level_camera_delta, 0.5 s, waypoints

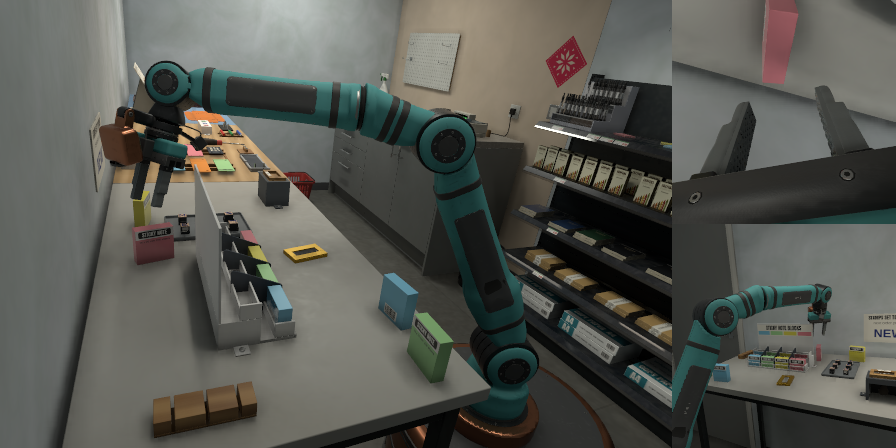R -347 310 799, -16 94 -28, 86 0 -51, 51. Base. Camera 453, 4 38 93, 99 -11 0

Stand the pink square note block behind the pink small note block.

R497572500499507502500 B500500500
